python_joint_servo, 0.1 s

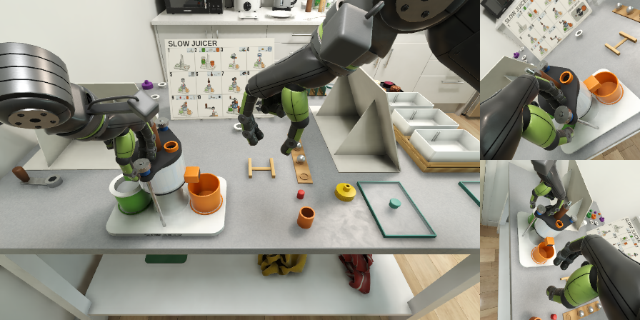R joints 100 35 -60 113 96 -86 27, 386 -44 1128, 0 -1 -100, 57 82 -1, 35, tips 15 22 125, 24 72 126, 7 72 125, -10 40 66, -22 39 60. L joints 124 56 -103 127 80 -76 69, 430 185 1040, 0 0 -100, -100 6 0, 39, tips 15 -20 124, 24 -74 125, 6 -74 125, -10 -41 65, -22 -39 59. Torso joints 361. Base. Head 0 41. Camera 106 1 1337, 75 0 -66, 0 -100 0
right.servo_j([1.752, 0.619, -1.045, 1.972, 1.681, -1.508, 0.465])
right.gripper.move(0.035)
right.move_thumb(0.015, 0.022, 0.125)
right.move_index(0.024, 0.072, 0.126)
right.move_middle(0.007, 0.072, 0.125)
right.move_ring(-0.010, 0.040, 0.066)
right.move_little(-0.022, 0.039, 0.060)
left.servo_j([2.159, 0.982, -1.798, 2.215, 1.393, -1.333, 1.203])
left.gripper.move(0.039)
left.move_thumb(0.015, -0.020, 0.124)
left.move_index(0.024, -0.074, 0.125)
left.move_middle(0.006, -0.074, 0.125)
left.move_ring(-0.010, -0.041, 0.065)
left.move_little(-0.022, -0.039, 0.059)
torso.move(0.361)
base.move(0.000, 0.000, 0.000)
head.move(0.000, 0.722)

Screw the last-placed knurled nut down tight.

right.move_middle(0.007, 0.071, 0.125)
right.move_ring(-0.010, 0.041, 0.066)
right.move_little(-0.021, 0.040, 0.059)
left.servo_j([2.202, 0.802, -1.847, 2.182, 1.395, -1.578, 1.709])
left.gripper.move(0.040)
left.move_index(0.024, -0.075, 0.125)
left.move_ring(-0.010, -0.040, 0.066)
left.move_little(-0.021, -0.039, 0.060)
head.move(-0.002, 0.723)
